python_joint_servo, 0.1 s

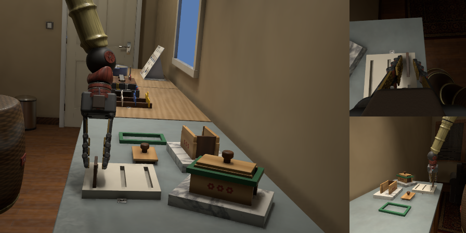R joints 22 7 42 105 -65 29 126, 449 -297 86, 2 -48 -88, -100 -3 0, 32. Torso joints 281. Camera 501 -1336 439, 13 97 -21, 99 -12 8
arm.servo_j([0.383, 0.130, 0.736, 1.832, -1.140, 0.498, 2.199])
arm.gripper.move(0.032)
torso.move(0.281)

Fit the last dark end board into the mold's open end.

arm.servo_j([0.382, 0.130, 0.753, 1.823, -1.157, 0.493, 2.218])
arm.gripper.move(0.020)
